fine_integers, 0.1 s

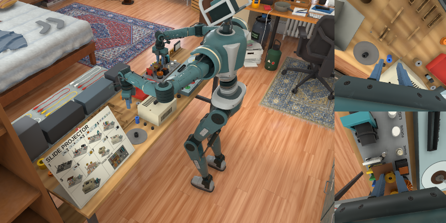R 526 -86 97, 0 1 -100, -100 -1 0, 28. L 389 467 150, 0 0 -100, 46 -89 0, 37. Base. Camera -457 1410 1201, 39 -63 -67, -85 -52 -1
52596,-8580,9666,-22301,22043,43,2782,38875,46673,14992,30473,7474,-60,3677,0,0,0

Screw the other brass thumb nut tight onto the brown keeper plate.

52615,-8592,9573,-20292,23901,172,3582,38894,46668,14999,30474,7475,-64,3677,3,-1,2
